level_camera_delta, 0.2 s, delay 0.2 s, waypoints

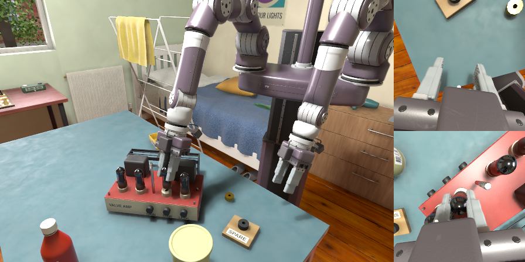R -87 433 572, -22 93 -30, -80 1 60, 24. L 265 466 572, -28 93 -23, -23 17 96, 50. Base. Camera 573, 0 45 89, 100 -1 0

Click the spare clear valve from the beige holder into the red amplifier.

R499505500500500501488 L500500500500501501500 B500500500
